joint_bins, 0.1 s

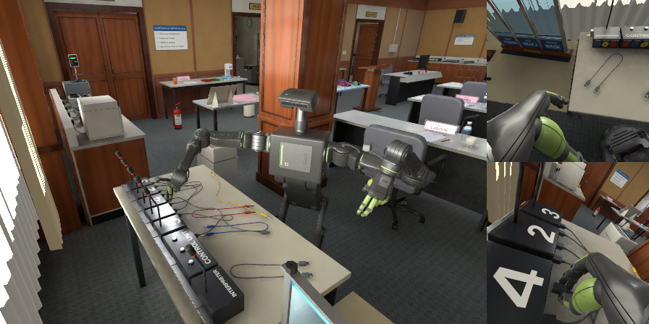R joints 102 72 -123 86 -115 100 -28, 372 -604 846, 6 -19 -98, -70 -71 10, 9, tips 15 33 125, 24 58 126, 7 57 125, -10 43 56, -22 42 51. L joints 72 77 -36 106 -78 102 -137, 380 343 1079, -33 -36 -87, -93 -1 36, 96, tips 15 12 123, 23 -106 124, 6 -106 125, -10 -40 66, -21 -39 60. Torso joints 363. Base. Camera 1397 326 1642, -83 -39 -40, -43 90 0

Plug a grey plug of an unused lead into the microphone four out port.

128 128 128 127 128 127 128 0 128 128 128 128 128 128 128 128 128 128 128 128 128 128 128 128 128 128 128 128 128 128 255 128 128 128 128 128 128 128 128 128 128 128 128 128 128 128 128 128 128 128
